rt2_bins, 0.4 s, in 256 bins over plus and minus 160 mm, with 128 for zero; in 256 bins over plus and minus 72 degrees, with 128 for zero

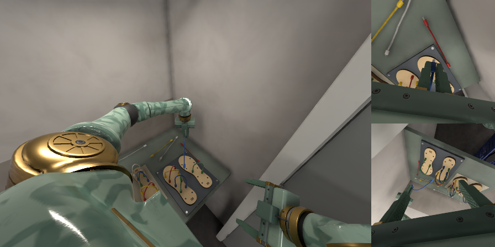R 311 37 305, 18 63 -76, -83 -32 -46, 100. L 475 455 167, -1 -6 -100, 66 -75 4, 11. Base. Head 46 39. Camera 91 61 707, 54 56 -63, 72 -70 0

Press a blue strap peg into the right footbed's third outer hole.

0 128 128 128 128 128 128 23 109 57 97 101 154 158 255 128 128 128 128 128
